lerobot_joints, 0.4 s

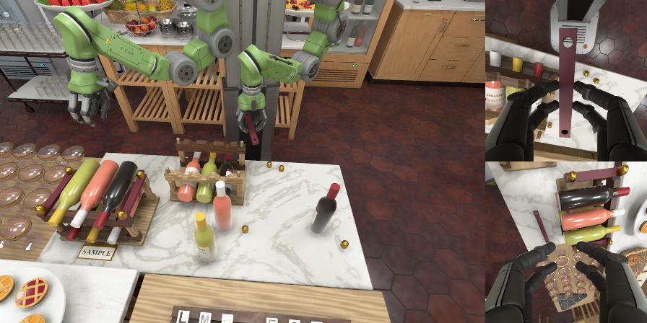R joints 60 -14 73 74 108 162 68, 301 -575 351, 13 -23 -96, 93 -32 20, 31, tips 18 -23 146, 18 24 146, -18 23 147, -18 -23 146. L joints -56 -31 64 85 106 163 74, 259 -68 223, 0 1 -100, -2 100 1, 19, tips 18 18 144, 18 -18 145, -18 -18 145, -18 18 145. Torso joints 846. Base. Camera 983 -216 809, -68 11 -73, 16 99 0
{"right_j1.pos": 59.7, "right_j2.pos": -14.3, "right_j3.pos": 73.2, "right_j4.pos": 74.0, "right_j5.pos": 108.0, "right_j6.pos": 161.5, "right_j7.pos": 68.2, "right_grip.pos": 24, "right_thumb_x.pos": 18.3, "right_thumb_y.pos": -23.2, "right_thumb_z.pos": 146.3, "right_index_x.pos": 18.4, "right_index_y.pos": 23.7, "right_index_z.pos": 146.5, "right_middle_x.pos": -18.4, "right_middle_y.pos": 23.0, "right_middle_z.pos": 146.7, "right_ring_x.pos": -18.4, "right_ring_y.pos": -23.4, "right_ring_z.pos": 146.2, "left_j1.pos": -56.2, "left_j2.pos": -31.4, "left_j3.pos": 64.0, "left_j4.pos": 84.9, "left_j5.pos": 106.3, "left_j6.pos": 163.1, "left_j7.pos": 73.8, "left_grip.pos": 15, "left_thumb_x.pos": 18.4, "left_thumb_y.pos": 17.5, "left_thumb_z.pos": 144.0, "left_index_x.pos": 18.4, "left_index_y.pos": -17.6, "left_index_z.pos": 145.1, "left_middle_x.pos": -18.4, "left_middle_y.pos": -18.0, "left_middle_z.pos": 145.2, "left_ring_x.pos": -18.4, "left_ring_y.pos": 17.7, "left_ring_z.pos": 144.9, "t1.pos": 845.8, "forward.pos": 0.0, "left.pos": 0.0, "turn_left.pos": 0.0}

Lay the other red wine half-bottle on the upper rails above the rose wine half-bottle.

{"right_j1.pos": 59.7, "right_j2.pos": -14.3, "right_j3.pos": 73.1, "right_j4.pos": 74.0, "right_j5.pos": 108.1, "right_j6.pos": 161.5, "right_j7.pos": 68.3, "right_grip.pos": 24, "right_thumb_x.pos": 18.3, "right_thumb_y.pos": -23.5, "right_thumb_z.pos": 145.8, "right_index_x.pos": 18.4, "right_index_y.pos": 23.8, "right_index_z.pos": 146.4, "right_middle_x.pos": -18.4, "right_middle_y.pos": 23.2, "right_middle_z.pos": 146.8, "right_ring_x.pos": -18.4, "right_ring_y.pos": -22.8, "right_ring_z.pos": 146.2, "left_j1.pos": -56.3, "left_j2.pos": -31.4, "left_j3.pos": 64.0, "left_j4.pos": 84.8, "left_j5.pos": 106.3, "left_j6.pos": 163.1, "left_j7.pos": 73.8, "left_grip.pos": 3, "left_thumb_x.pos": 18.4, "left_thumb_y.pos": 15.3, "left_thumb_z.pos": 143.3, "left_index_x.pos": 18.4, "left_index_y.pos": -14.0, "left_index_z.pos": 144.0, "left_middle_x.pos": -18.4, "left_middle_y.pos": -15.8, "left_middle_z.pos": 144.7, "left_ring_x.pos": -18.4, "left_ring_y.pos": 15.2, "left_ring_z.pos": 144.4, "t1.pos": 845.8, "forward.pos": -4.5, "left.pos": 11.8, "turn_left.pos": 0.6}
